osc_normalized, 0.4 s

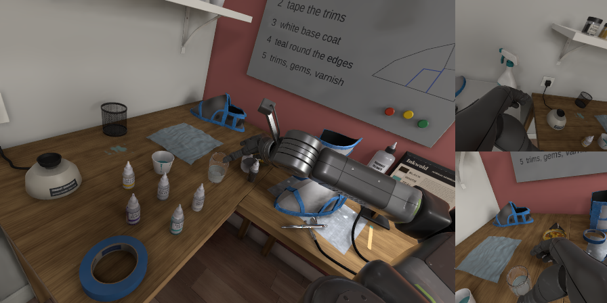R 383 -553 153, 71 3 -70, 6 -100 2, 89, tips 15 -5 125, 21 98 126, 4 101 125, -12 99 122, -28 98 105. L 495 6 319, 17 -76 -63, -98 -22 0, 96, tips 15 12 123, 21 -106 124, 4 -106 125, -13 -107 122, -28 -104 102. Camera 189 -80 459, 36 -77 -52, -81 -54 24

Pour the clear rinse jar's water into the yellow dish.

[0.057, -0.045, -0.140, 0.019, 0.009, -0.052, -0.79, 0.000, 0.000, 0.000, 0.000, -0.007, 0.001, 0.000, -0.008, 0.000, 0.000, 0.000, 0.000, 0.000, -0.003, 0.008, 0.000, 0.000, 0.000, 0.000, 0.000, 0.000, -1.00, 0.000, 0.000, 0.000, 0.000, 0.000, 0.000, 0.000, 0.000, 0.000, 0.000, 0.000, 0.000, 0.000, 0.000, 0.000]
